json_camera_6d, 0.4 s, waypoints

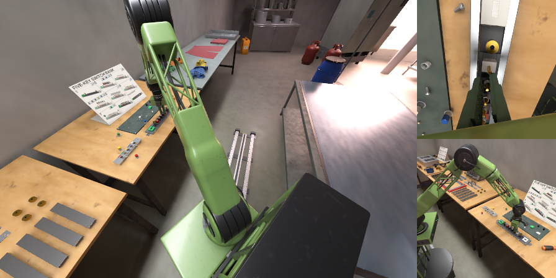R -345 -194 1059, -1 67 74, 100 -2 3, 13. Base. Camera 676, 0 -68 -74
{"arm": {"position": [-0.345, -0.194, 1.059], "rotation": [-0.041, -0.738, 0.674, 0.999, -0.025, 0.034], "gripper": 0.013}, "base": [0.000, 0.000, 0.000]}

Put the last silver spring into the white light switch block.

{"arm": {"position": [-0.345, -0.195, 1.057], "rotation": [-0.041, -0.737, 0.674, 0.999, -0.025, 0.034], "gripper": 0.022}, "base": [0.000, 0.000, 0.000]}
